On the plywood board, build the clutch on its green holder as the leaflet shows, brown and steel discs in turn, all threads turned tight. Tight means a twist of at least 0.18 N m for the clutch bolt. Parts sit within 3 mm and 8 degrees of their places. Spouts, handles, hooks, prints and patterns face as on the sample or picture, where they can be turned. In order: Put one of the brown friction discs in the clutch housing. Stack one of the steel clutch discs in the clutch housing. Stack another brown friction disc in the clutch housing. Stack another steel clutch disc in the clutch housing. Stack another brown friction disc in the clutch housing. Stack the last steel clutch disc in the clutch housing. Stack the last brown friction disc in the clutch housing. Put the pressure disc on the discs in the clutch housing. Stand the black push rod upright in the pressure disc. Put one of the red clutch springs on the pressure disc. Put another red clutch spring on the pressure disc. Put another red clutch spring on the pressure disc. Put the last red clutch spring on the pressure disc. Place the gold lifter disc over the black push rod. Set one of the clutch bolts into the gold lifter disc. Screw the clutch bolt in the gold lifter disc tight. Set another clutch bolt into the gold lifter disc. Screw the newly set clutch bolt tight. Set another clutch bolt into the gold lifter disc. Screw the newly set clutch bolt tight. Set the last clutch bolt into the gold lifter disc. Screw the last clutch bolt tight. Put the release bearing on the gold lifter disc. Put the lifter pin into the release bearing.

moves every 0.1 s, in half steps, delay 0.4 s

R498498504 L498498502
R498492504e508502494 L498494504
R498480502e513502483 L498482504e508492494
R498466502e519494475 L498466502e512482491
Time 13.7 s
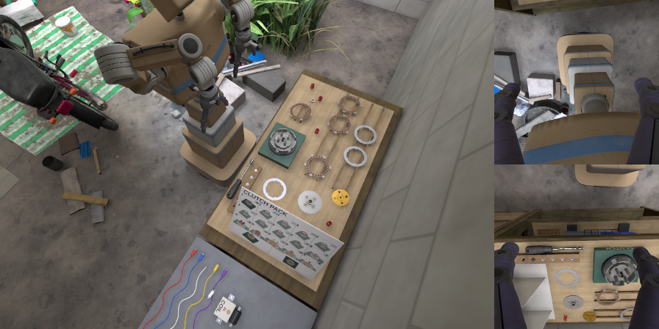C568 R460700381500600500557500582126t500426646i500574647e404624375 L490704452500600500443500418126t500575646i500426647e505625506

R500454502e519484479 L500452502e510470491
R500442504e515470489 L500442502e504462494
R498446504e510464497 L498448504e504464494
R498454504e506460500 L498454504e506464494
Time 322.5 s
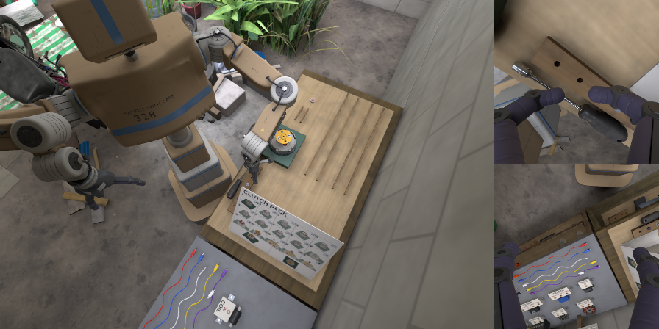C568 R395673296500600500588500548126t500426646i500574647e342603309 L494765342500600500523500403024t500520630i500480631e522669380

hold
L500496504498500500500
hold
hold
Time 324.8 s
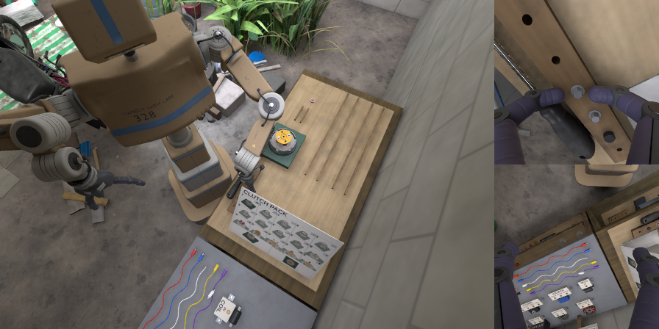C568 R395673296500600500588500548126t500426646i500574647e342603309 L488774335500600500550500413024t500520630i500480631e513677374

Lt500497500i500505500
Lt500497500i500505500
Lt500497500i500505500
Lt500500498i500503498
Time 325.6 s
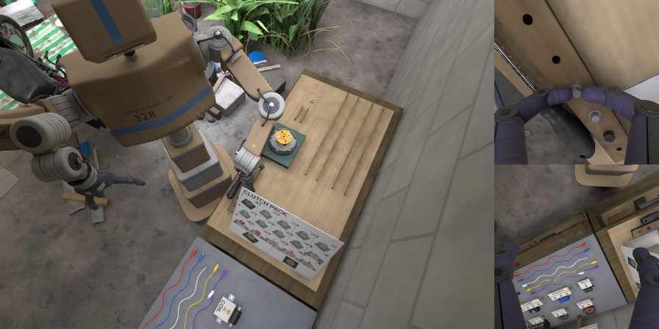C568 R395673296500600500588500548126t500426646i500574647e342603309 L488774335500600500550500413009t500513631i500488632e513677374

hold
hold
L500484502
L500468504500496500500
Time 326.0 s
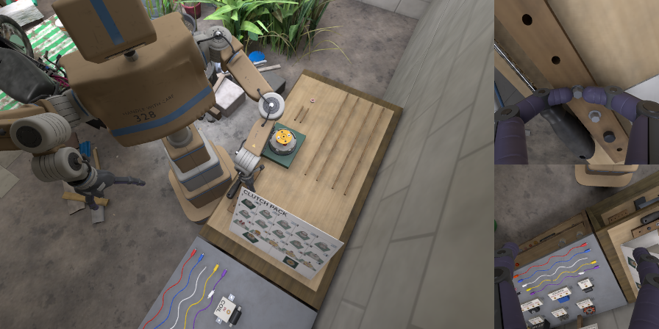C568 R395673296500600500588500548126t500426646i500574647e342603309 L488774335500600500550500413009t500514630i500488631e513677374

L509446516500480500500e523468509
L520436529500458500500e535464520
L533442546500430500500e546464535
L543458560500408500500e549462543
L546470564502396500500e547470551
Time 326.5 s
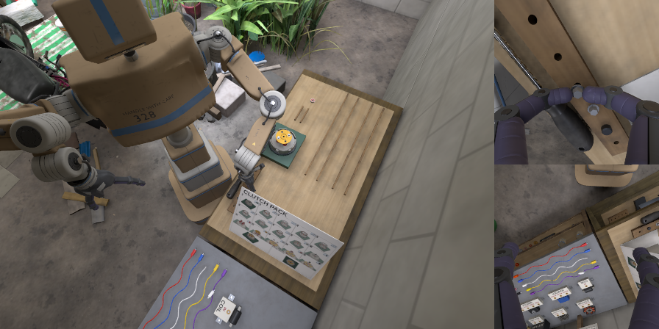C568 R395673296500600500588500548126t500426646i500574647e342603309 L488772335500600500550500414009t500514630i500488631e514675374

L541474560502394502500e541476552
L539474556502394502500e535476548
L537476554502396500500e531480548
L535478552500396500500e527476547
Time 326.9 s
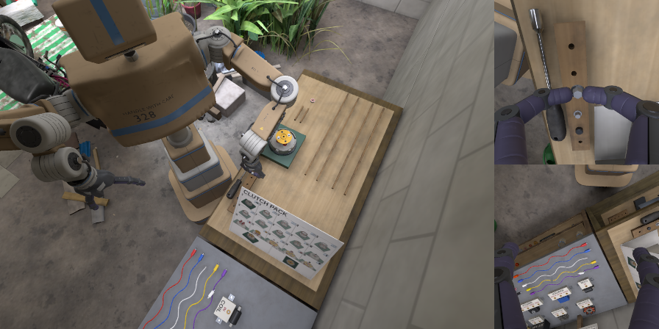C568 R395673296500600500588500548126t500426646i500574647e342603309 L496760345500600499588499453009t500514630i500488631e524667381

L535476550500396500500
L533476550500396500500
L535476550502394500500e521482555
L535478550502394500500e517478551
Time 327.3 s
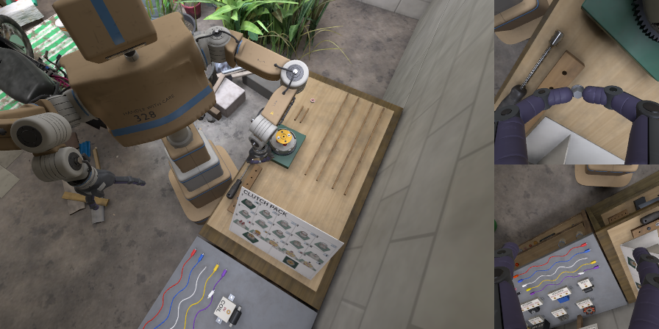C568 R395673296500600500588500548126t500426646i500574647e342603309 L504756355500600500598500518009t500514630i500488631e532662393

L535478550500396500500e515484555
L535476552500396500500e514490563
Re504498498 L537476554500396500500e510484564
Re504502500 L539482558500394500500e508484568
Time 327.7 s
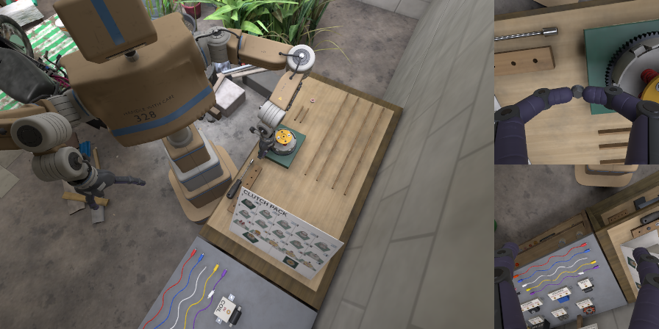C568 R395673296500600500588500548126t500426646i500574647e342603309 L512751366500600500551500586009t500514630i500488631e537659405

L541490560500398500500e504492574
L546496566502400500500
L546504566502410500500
L533512548500442500500
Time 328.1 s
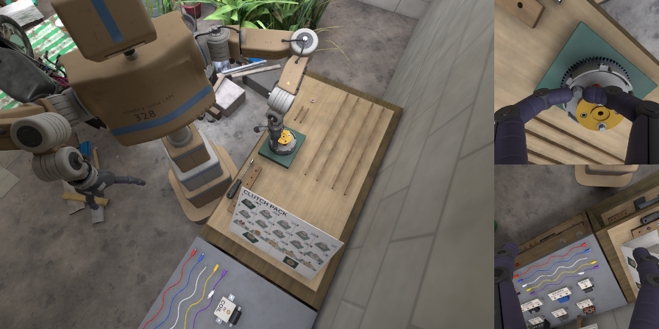C568 R395673296500600500588500548126t500426646i500574647e342603309 L520747377500600500478500598009t500514630i500488631e540655419

L518516529500470500500
L507510512
L500502504
L496498500500500498500
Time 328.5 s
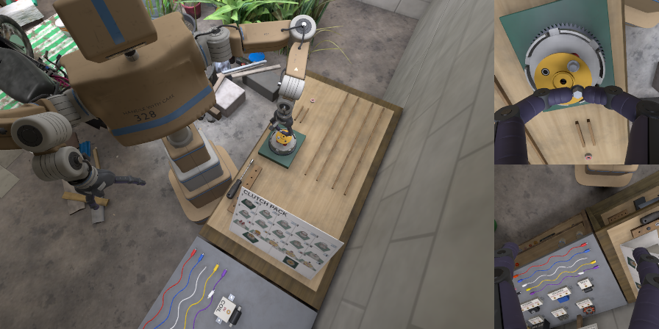C568 R395673296500600500588500548126t500426646i500574647e342603309 L530747390500600500422500562009t500514630i500488631e540655435

hold
hold
hold
hold
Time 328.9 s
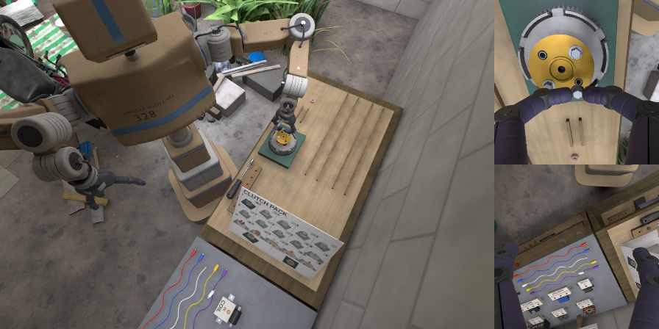C568 R395673296500600500588500548126t500426646i500574647e342603309 L532749392500600500417500556009t500514630i500488631e540656439

hold
L494496498
hold
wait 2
L498502502500494500500
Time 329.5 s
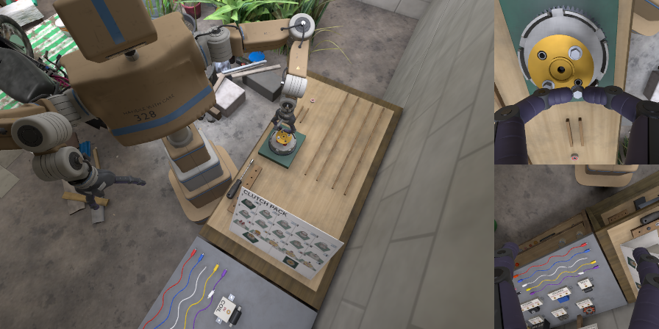C568 R395673296500600500588500548126t500426646i500574647e342603309 L532749392500600500417500556009t500514630i500488631e540657439

L498508502500488500500
L498508502500490500500
L498506502500494500500
L496504502
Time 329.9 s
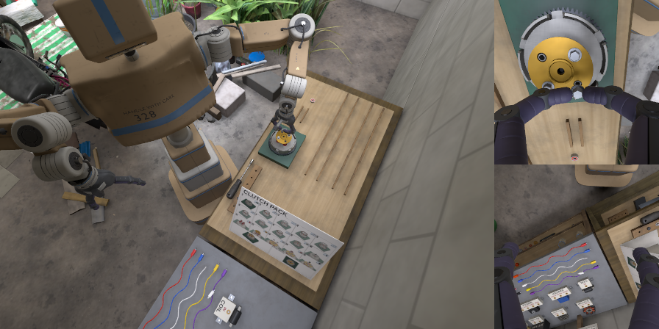C568 R395673296500600500588500548126t500426646i500574647e342603309 L531749392500600500417500556009t500514630i500488631e540657439

L496504502
L498504500
L498504500
hold
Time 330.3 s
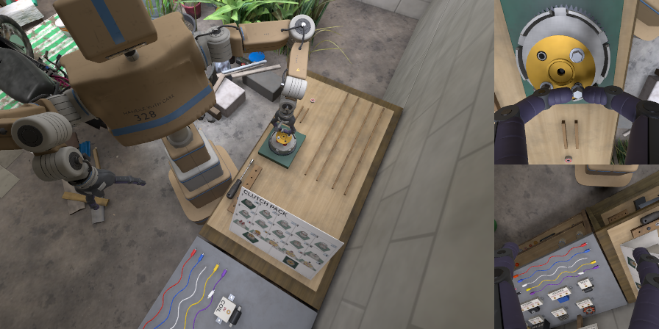C568 R395673296500600500588500548126t500426646i500574647e342603309 L532751392500600500414500551009t500514630i500488631e540657438

Lt500494497
hold
hold
L496498500500550500500t500491495i500514491
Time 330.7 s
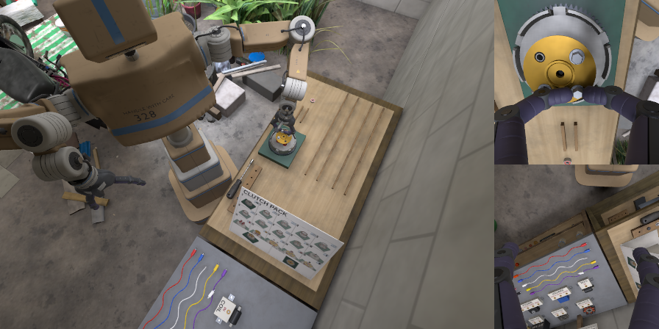C568 R395673296500600500588500548126t500426646i500574647e342603309 L532753392500600500414500550009t500514630i500488631e540658438

L496498498500598500500t500490495i500516490
L496498498500620500500
L496498498500624500500e502496494
L496498498498624500500t500490494
L496498498498622500500
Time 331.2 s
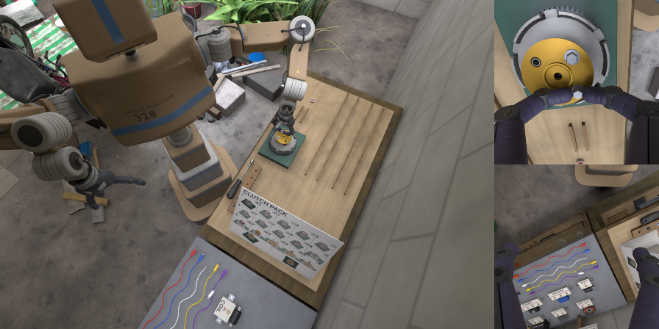C568 R395673296500600500588500548126t500426646i500574647e342603309 L532753392500600500427500568009t500514630i500488631e540658438

L496496498500626500500e502496494
L496496498500624498500
L496496498500624498500
L496496500498624500500e502494496
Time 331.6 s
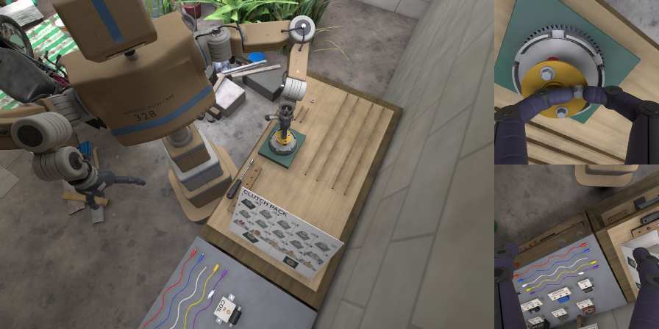C568 R395673296500600500588500548126t500426646i500574647e342603309 L531753392500600500506500600009t500514630i500489631e540657438

L496494500500622500500
L496494498500622500500
L496494498500626500500
L498494498498624500500
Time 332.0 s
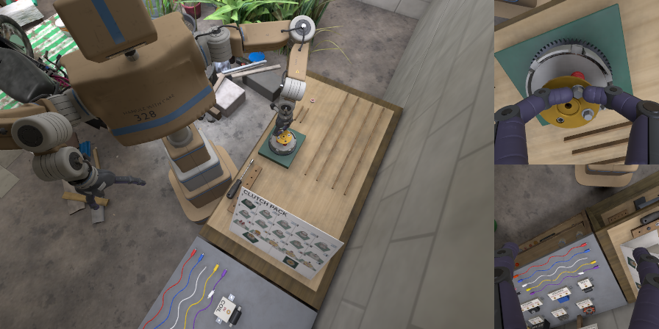C568 R395673296500600500588500548126t500426646i500574647e342603309 L531753392500600500582500557009t500514630i500489631e540657438

L498494498498624500500e502496496
L498494498500622500500
L498494498500624500500
L498494498498624500500
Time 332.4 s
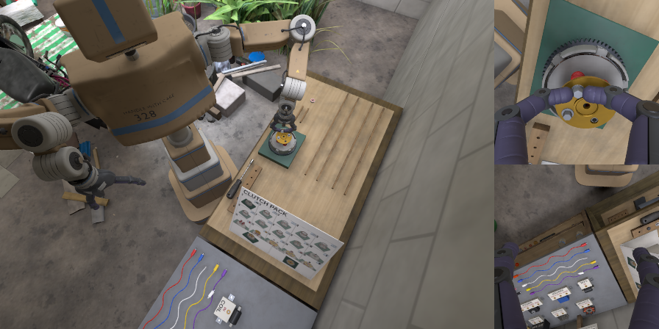C568 R395673296500600500588500548126t500426646i500574647e342603309 L531753393500600500596500473009t500514631i500489631e540656438

L498494498498624500500
L496494498500624498500
L496494498500622498500
L498494498500624500500
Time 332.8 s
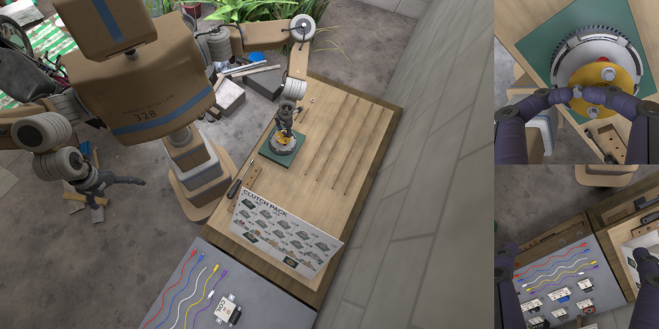C568 R395673296500600500588500548126t500426646i500574647e342603309 L531753393499600500551501414009t500514631i500488631e540656438

L498494498500626502500
L496494498498624500500
L496494498498622500500e502494496
L496494498500614500500
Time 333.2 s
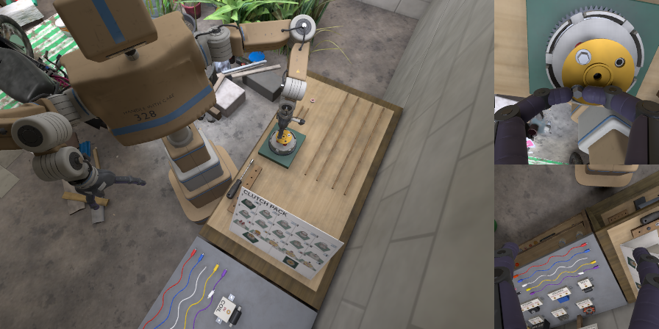C568 R395673296500600500588500548126t500426646i500574647e342603309 L532753393500600501455501411009t500514631i500488631e540656437

L496494498500576500500
hold
hold
L496494498500500500500
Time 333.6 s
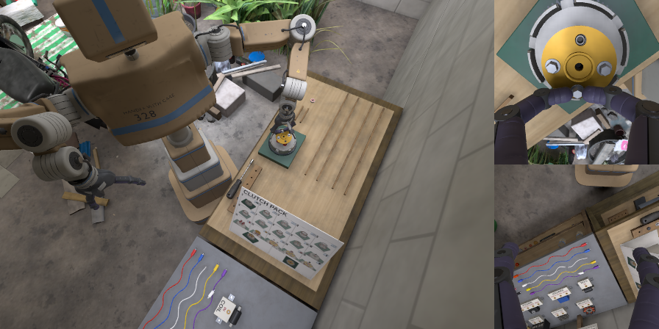C568 R395673296500600500588500548126t500426646i500574647e342603309 L532753393500600500405500468009t500514631i500488631e540656438

hold
Lt500493496i500513492
L496494498500496500500t500497499i500505498
L496494498500492500500t500501500i500499500
L496496500500482500500t500504500i500497500
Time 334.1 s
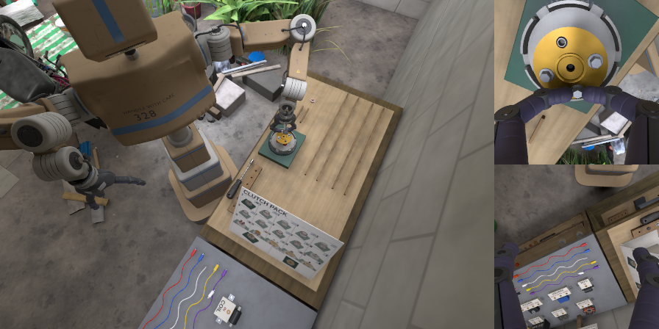C568 R395673296500600500588500548126t500426646i500574647e342603309 L532753392500600500400500501009t500514631i500488631e540656437

L496496502500466500500t500505500i500496500
L498496502500434500500t500503500i500496500
L498496502500402500500t500500499
Re504502500 L498496504500384500500i500499499e500498498
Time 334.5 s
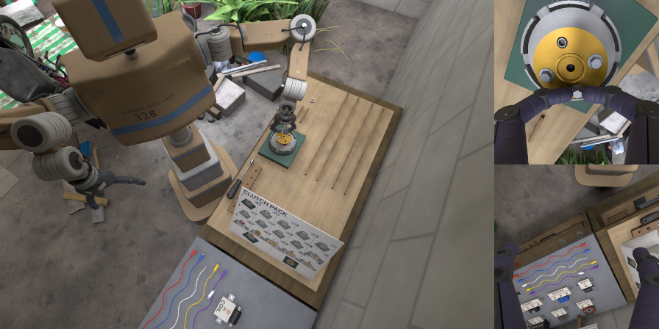C568 R395673296500600500588500548126t500426646i500574647e342603309 L532753392500600500400500499009t500514631i500488632e540656437

L496496502500380498500
L496494500500382498500
L496496502500382500500
L496496502500380500500
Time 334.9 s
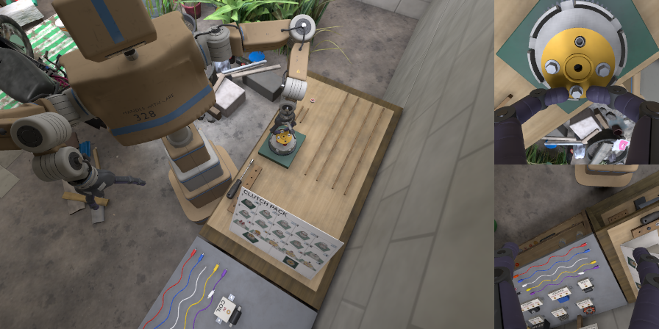C568 R395673296500600500588500548126t500426646i500574647e342603309 L532753392499600500406500467017t500518631i500484632e540656438

L496496500500380500500
L496496500500382500500e502498494
L496498500500380500500
L496498500500382500500
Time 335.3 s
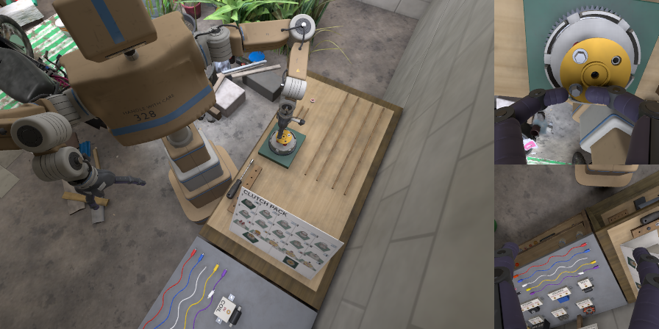C568 R395673296500600500588500548126t500426646i500574647e342603309 L531752393500600500473500404017t500517630i500484631e540656438

L496498500500380500500
L496496500500384500500
L498496500500382500500
L498496500502382500500e504498492
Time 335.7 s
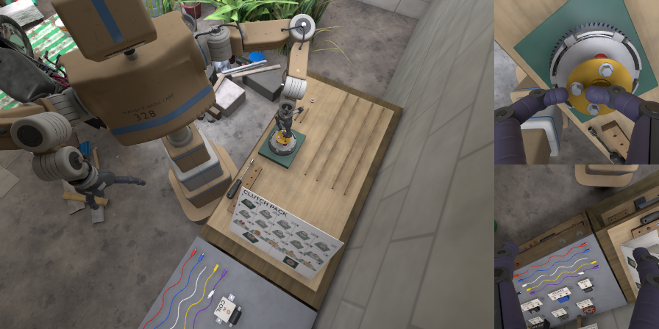C568 R395673296500600500588500548126t500426646i500574647e342603308 L531752392500600500554500416017t500517630i500484631e540656438

L498496500502382500500
L498496498500382500500
L496496500500380500500
L498498500500382500500e502500496
